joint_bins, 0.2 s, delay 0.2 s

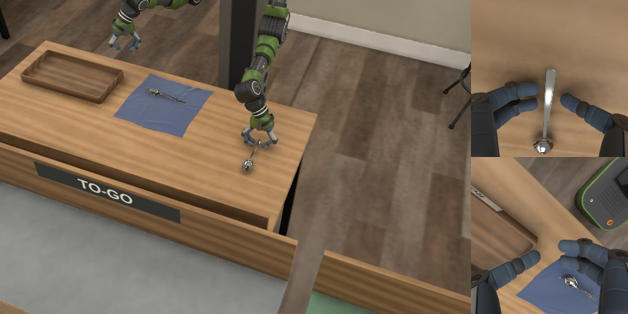R joints 13 -9 124 -19 -79 -153, 434 -335 112, 0 0 -100, -74 67 0, 22, tips 0 -20 129, 12 19 130, -12 19 130. L joints 5 22 67 -38 -81 -86, 627 330 2, 14 -3 -99, -4 100 -3, 27, tips 0 22 129, 12 -21 131, -12 -22 131. Torso joints 661. Base. Camera 1902 690 1347, -64 -23 -73, -37 93 4

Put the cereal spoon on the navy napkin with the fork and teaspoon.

128 128 128 128 128 128 44 128 128 128 128 128 128 128 128 128 128 128 128 128 128 128 44 128 124 128 128 132 128 128 132 128 128 128 128 128
